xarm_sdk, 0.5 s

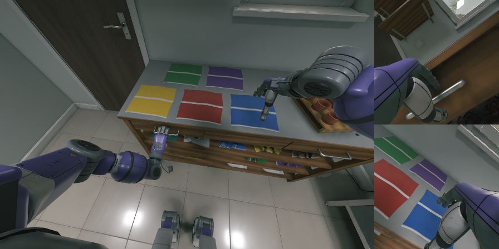R 489 -209 1003, 0 0 -100, 100 -1 0, 96, tips 15 -12 123, 21 105 124, 4 106 125, -12 107 121. L 476 173 715, 82 -1 -57, -57 1 -82, 41, tips 15 -19 124, 21 -75 125, 4 -75 125, -12 -76 122. Base. Head 8 56. Camera 142 10 1338, 55 8 -83, 14 -99 0
right.set_servo_cartesian([488.7, -208.9, 1003.0, -179.9, -0.2, 89.7])
right.set_gripper_position(850)
right.move_thumb(14.8, -12.0, 123.0)
right.move_index(21.3, 105.2, 124.4)
right.move_middle(3.8, 106.2, 125.1)
right.move_ring(-12.3, 106.6, 121.5)
left.set_servo_cartesian([476.5, 173.0, 715.4, -124.9, 0.1, -90.8])
left.set_gripper_position(366)
left.move_thumb(14.8, -18.9, 124.5)
left.move_index(20.8, -75.1, 125.1)
left.move_middle(4.3, -75.4, 124.9)
left.move_ring(-12.1, -76.2, 121.9)
base.move(0.0, 0.0, 0.0)
head.move(8.0, 56.0)

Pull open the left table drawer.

right.move_thumb(14.8, -12.2, 123.0)
right.move_index(21.2, 105.4, 124.3)
right.move_middle(3.7, 106.4, 125.1)
right.move_ring(-12.3, 106.8, 121.4)
left.set_servo_cartesian([476.3, 173.2, 715.3, -124.9, 0.1, -90.8])
left.set_gripper_position(234)
left.move_thumb(14.9, -27.1, 124.5)
left.move_index(20.8, -67.6, 125.1)
left.move_middle(4.3, -67.9, 124.9)
left.move_ring(-12.1, -65.8, 121.9)
base.move(0.0, 0.1, 0.0)
head.move(8.0, 55.9)
